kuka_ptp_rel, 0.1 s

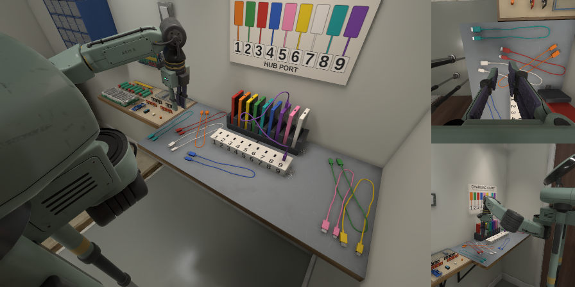R joints -84 108 70 115 -108 -104 57, 599 191 155, 0 15 -99, 100 -2 0, 21. Torso joints 585. Base. Camera 168 -330 534, 58 47 -66, 60 -80 -4

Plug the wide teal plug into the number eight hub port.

PTP_REL {A1 -3.16, A2 -1.44, A3 0.16, A4 1.02, A5 0.58, A6 1.44, A7 11.10}
